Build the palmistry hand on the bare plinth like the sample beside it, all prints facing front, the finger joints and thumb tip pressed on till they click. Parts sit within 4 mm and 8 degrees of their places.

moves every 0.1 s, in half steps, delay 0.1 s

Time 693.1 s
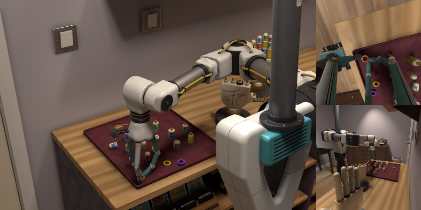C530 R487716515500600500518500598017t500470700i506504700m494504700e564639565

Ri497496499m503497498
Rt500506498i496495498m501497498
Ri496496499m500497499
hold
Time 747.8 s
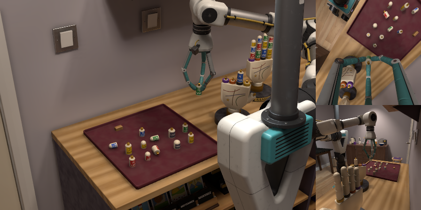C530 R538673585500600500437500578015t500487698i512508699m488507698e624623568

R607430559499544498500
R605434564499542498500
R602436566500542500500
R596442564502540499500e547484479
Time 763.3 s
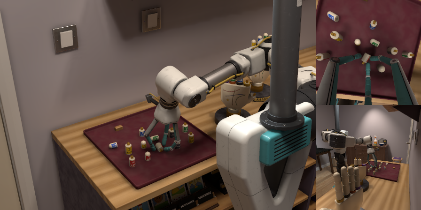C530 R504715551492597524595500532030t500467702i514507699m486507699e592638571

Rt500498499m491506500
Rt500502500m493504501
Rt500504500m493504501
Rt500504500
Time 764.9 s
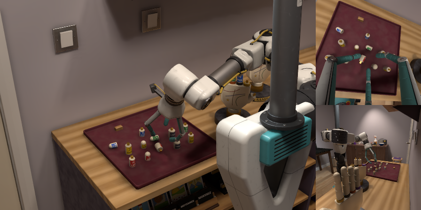C530 R504700551484587547595500532056t500466700i530517699m470517700e588632571

hold
hold
hold
hold
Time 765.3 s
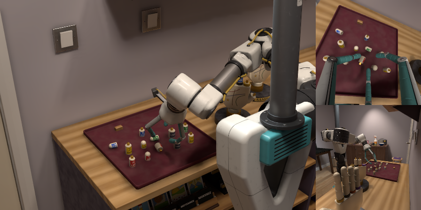C530 R504701550482583553595500532056t500466700i530517699m470517700e586631571

Rt500494500i497498502m503498502
hold
Ri497498502m504498501
Ri494497501m506496500
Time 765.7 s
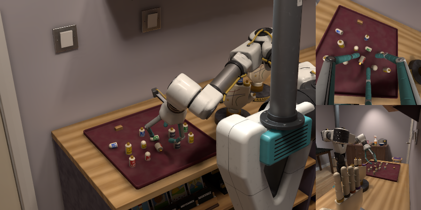C530 R504701550482583553595500532055t500461700i527515701m472516702e586631571

Ri494497500m507496500
Ri493496499m507496499
Ri493496499m507496499
Ri493496499m507496499
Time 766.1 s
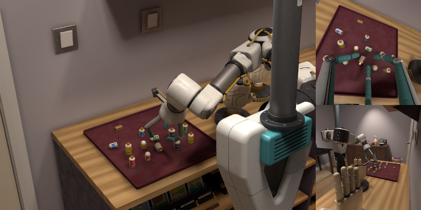C530 R504701550482583553595500532044t500460700i520511701m480511701e586631571

Ri494497499m506497499
Ri494497499m506497499
Ri494497499m506497499
Ri494497499m505497499
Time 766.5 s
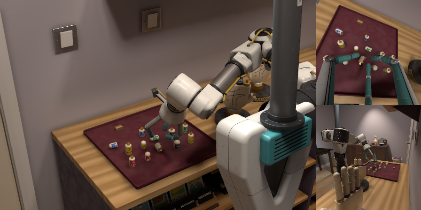C530 R504701550482583553595500532032t500460700i512507700m488507700e586631571

hold
hold
R499518498500500500500
R498538496
R498558496
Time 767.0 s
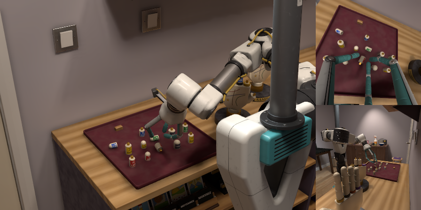C530 R504701551482583553595500532026t500460700i508505699m492505699e586631571

R499564498
R501558497
R501546497
hold
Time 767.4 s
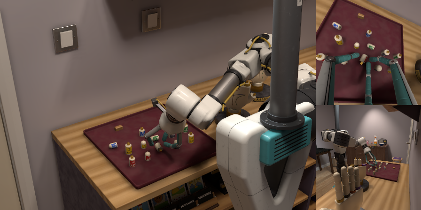C530 R504711551482583553595500532026t500460700i508505699m492505699e585637570

R498512496
hold
hold
hold
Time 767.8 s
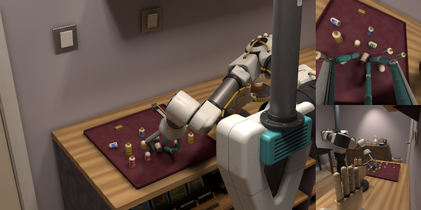C530 R504715550482583553595500532026t500460700i508505699m492505699e585639570

R501498497t500507500i498498500m503498500
Rt500503502
Rt500503501
Rt500503501
Rt500505500
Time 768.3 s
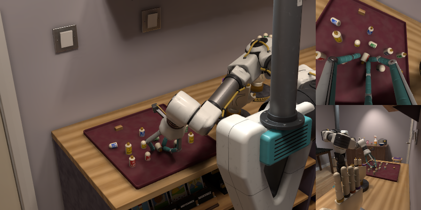C530 R504715550482583553595500532020t500464701i506503699m494503699e585640570

Rt500505501
Rt500505500
Rt500506500
Rt500507500
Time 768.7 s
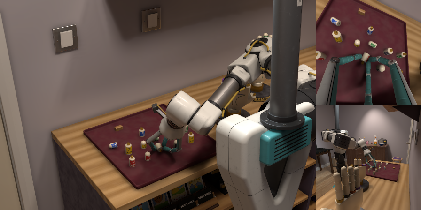C530 R504715550482583553595500532016t500470702i506503699m494503699e585640570

Rt500506500
Rt500507500i499499500
Rt500507499i498498500
Ri497497499m501497500
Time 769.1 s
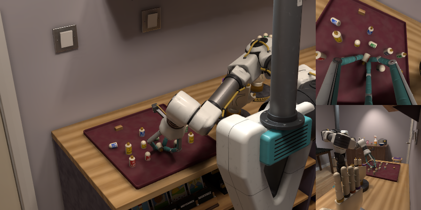C530 R504715550482583553595500532014t500475702i506505700m494505700e585640570

Ri497496499m501495500
R499486498i497494498m502494499
R499466498
R501446497494502505500
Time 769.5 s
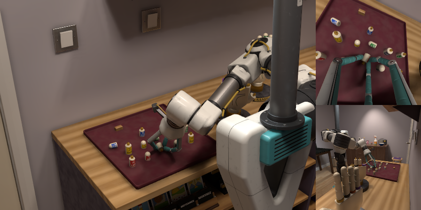C530 R504714550482583553595500532013t500475702i505504700m494504700e585639570

R504434494484508512500
R507440492475512521500
R510458493469516524500
R510474493466518526500
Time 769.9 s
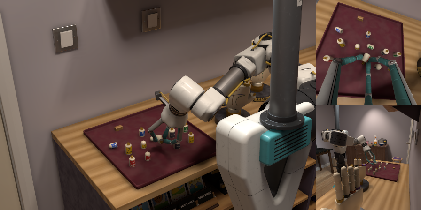C530 R504705549478586546596510528013t500474702i505504700m494504700e590635571

R509484491463518525500e594566496
R509490491462518523500e590624484
R509494491461518521500e582656473
R511496495461520521500e573652462
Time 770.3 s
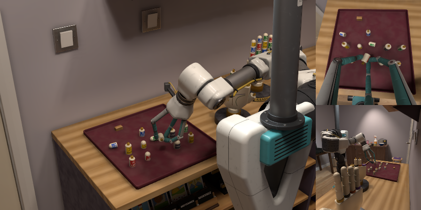C530 R505703547470590531595527515013t500474702i505504700m494504700e604643571

R513496494457522521500e579614461
R516498492447528524500e593568463
R515502490438530524500
R517506489431532523500
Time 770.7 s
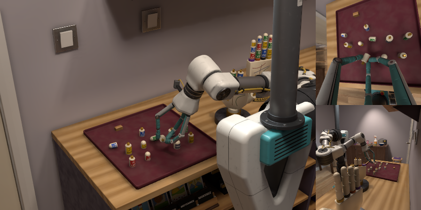C530 R507703545461591512592540494013t500474702i505504700m494504700e615663565

R516508488427532518500
R516508488425532515500
R513506487424530509500
R513508487422528505500
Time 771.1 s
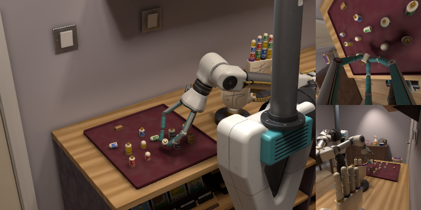C530 R509705541451586484583540461013t500474702i505504700m494504700e631664560

R513510487422526501500
R513512487422524496500
R512516488428520495500
R507524488439516494500
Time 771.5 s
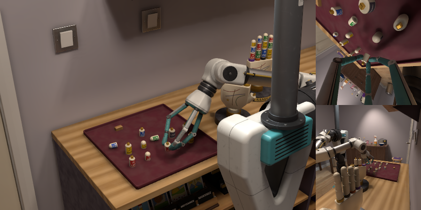C530 R511706538446572457575518437013t500474702i505504700m494504700e640664557

R506530490457510494500
R503530492
R502528495
R500524496497500499500
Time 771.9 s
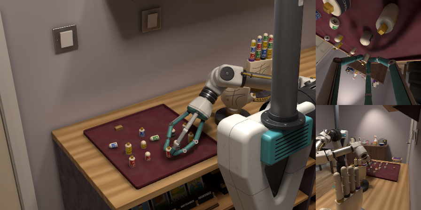C530 R512710536445562444572501430013t500474702i505504700m494504700e641666555

R500518496
hold
hold
hold
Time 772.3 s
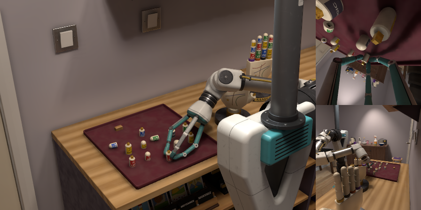C530 R512713536445561443572500430013t500474702i505504700m494504700e641668554

hold
Rt500504499i500499500m501500499
Rt500501500i500499500m501500500
Rt500499500i501500500m499500500
R499494498t500498500i501500500m498500500
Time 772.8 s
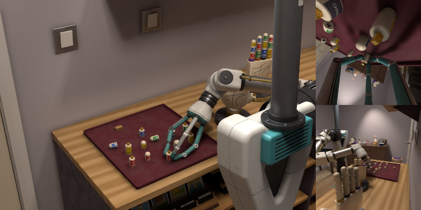C530 R512713536445562443572500430015t500474703i506504700m494505700e641668554

R499474498t500498500i502501500m498500500
R499450498499502498500t500498500i503501500m497501500
R496438497495512485500t500496499i507504500m493504500
R496440496490522471500t500494498i514508499m486508499
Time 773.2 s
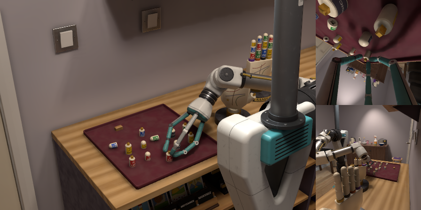C530 R512709536445562444571500430020t500471703i508505700m491505700e641667555

R493456495483536457500t500492497i517509499m484509499
R493472495480548445500t500492498i516509499m485509499
R492482493480556441500t500496499i509505500m491505500e473474522
R493486495481560438500t500501500
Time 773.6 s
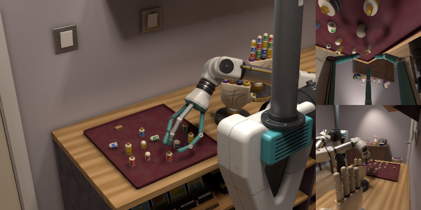C530 R511703536450569448554478419055t500461700i527516699m473516699e638663557

R494488492481564440500t500504500
R495488494482566442500t500504500
R495490494484568445500
R493488495487570446500
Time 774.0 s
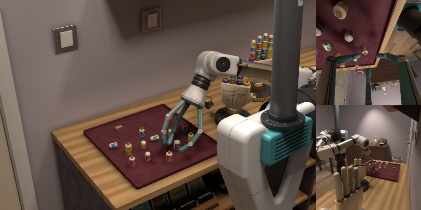C530 R511702536458579456512457410055t500465700i529517699m471517700e632660561

R492490493488572448500
R492490493490574449500
R492490493491574451500
R492490493495576453500
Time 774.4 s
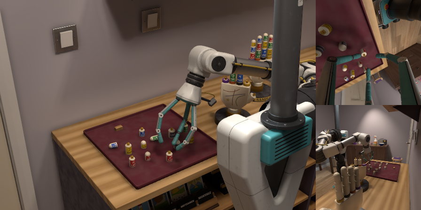C530 R510701536466588465465454418055t500465700i529517699m471517700e625658564

R492490493496578455500
R490490494497580459500e447478515
R492492493500580460500
R491492495502580463500
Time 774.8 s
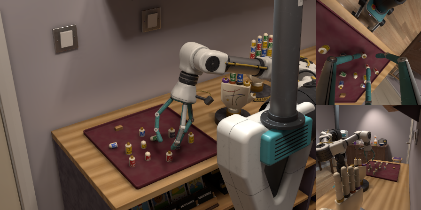C530 R510700536476594475425466444055t500465700i529517699m471517700e616655567

R492494493505582464500
R493494495506584468500
R492494493509584469500
R494496492511584472500
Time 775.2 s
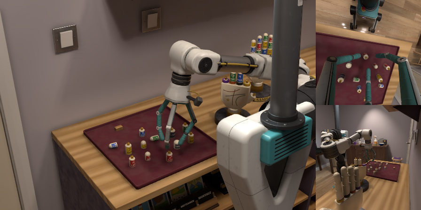C530 R509700536486598486403484483055t500465700i529517699m471517700e606652569

R494496492512584474500e442474504
R494498492514580478500e452458506
R493506495513566482500e460458504
R494514496510548488500
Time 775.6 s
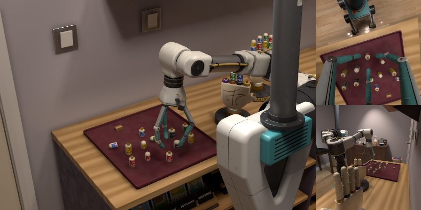C530 R509700536496600496404497527055t500466700i529517699m471517700e596648570

R494514496506528495500
hold
hold
hold
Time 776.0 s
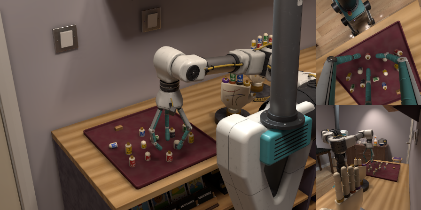C530 R508702536500600500409500542055t500466700i529517699m471517700e592645570

hold
R501498497t500503500i498499500m503499500
Rt500509500i493496500m507496500
Rt500501500i499499500m502499500
Rt500506498i493496498m507496498
Rt500503500i498499500m502499500
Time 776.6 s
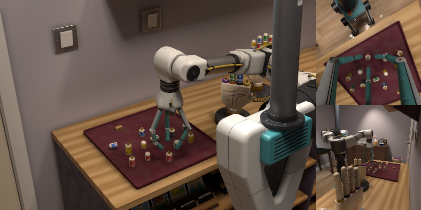C530 R508702536499600500409500542044t500472700i525514699m476514700e592645570

Ri497498500m504498500
Rt500503501i498499501m502499501
Rt500502499i497498499m503498499
Rt500508497i490494497m510494497
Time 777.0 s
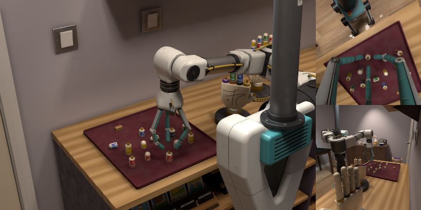C530 R508702536499600500409500542037t500475700i522513699m479512699e592645570

Rt500501500i499500500m501499500
Rt500505499i495497499m505497499
Rt500497502i504503502m495503502
hold
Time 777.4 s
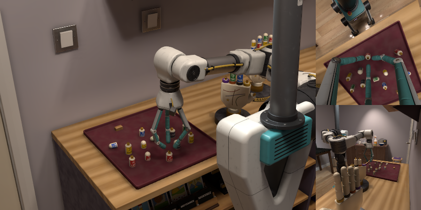C530 R508702536499600500409500542026t500479698i517510698m484509698e592645570

Ri504502502
hold
hold
R501514497499510498500
R502528499499518498500
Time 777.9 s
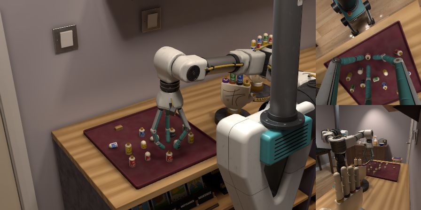C530 R508702536499600500409500542032t500477700i520511700m481511699e592645570

R502544499
R502548499502510499500
R501546497
R499536498
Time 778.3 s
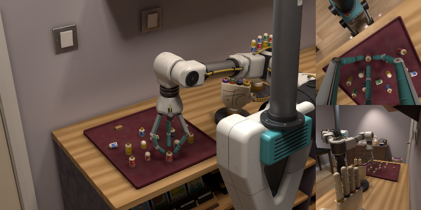C530 R509708536500600499413501549032t500477700i520511700m481511699e592648570

R499522498
hold
hold
hold
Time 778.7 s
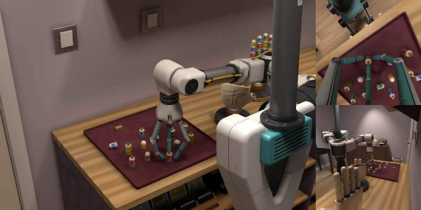C530 R509713536501600500413500550032t500477700i520511700m481511699e593651569

hold
Rt500505500i495497500m505497500
Rm509495500
Rt500505500i495497500m504498500
Rt500505500i495497500m504497500
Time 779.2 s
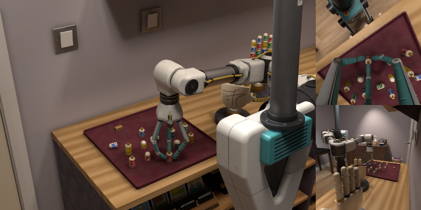C530 R509713536500600500413500550021t500482700i515509700m487508699e593651569

Rt500501500i498499500m501499500
Rt500507497i491495496m510494496
Rt500513495i484490493m517490493
Rt500516494i480488491m521489491
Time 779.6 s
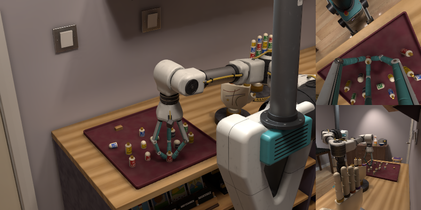C530 R509713536500600500413500550017t500485699i513508699m488507699e593651569

Rt500512496i484490493m517491493
hold
hold
R501476497
R503452501500502500500
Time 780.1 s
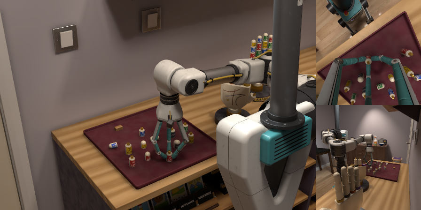C530 R509713536500600500413500550015t500485698i512508699m489507699e593651569

R513426518500508500500
R530412539500514500500
R549412563500522500500
R561418579500528500500
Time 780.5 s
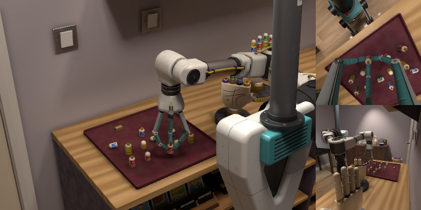C530 R510704539500600500415500552015t500485698i512508699m489507699e595646570

R568424589500530500500e595438502
R572426592499532498500e599430498
R573426593500532500500e597434492
R573426593499534498500
